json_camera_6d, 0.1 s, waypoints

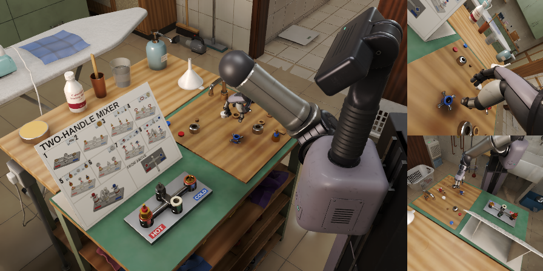R 110 -68 1384, 1 75 67, -74 -44 50, 38, tips 13 14 105, 20 64 105, 6 65 105, -8 34 55. Base. Camera 1000, -1 -74 -67
{"arm": {"position": [0.110, -0.068, 1.384], "rotation": [-0.671, 0.497, -0.550, -0.742, -0.443, 0.503], "gripper": 0.038, "thumb": [0.013, 0.014, 0.105], "index": [0.020, 0.064, 0.105], "middle": [0.006, 0.065, 0.105], "ring": [-0.008, 0.034, 0.055]}, "base": [0.000, 0.000, 0.000]}

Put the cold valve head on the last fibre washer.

{"arm": {"position": [0.184, -0.064, 1.396], "rotation": [-0.637, 0.519, -0.570, -0.771, -0.423, 0.477], "gripper": 0.038, "thumb": [0.013, 0.014, 0.105], "index": [0.020, 0.065, 0.105], "middle": [0.005, 0.064, 0.106], "ring": [-0.008, 0.034, 0.054]}, "base": [0.000, 0.000, 0.000]}
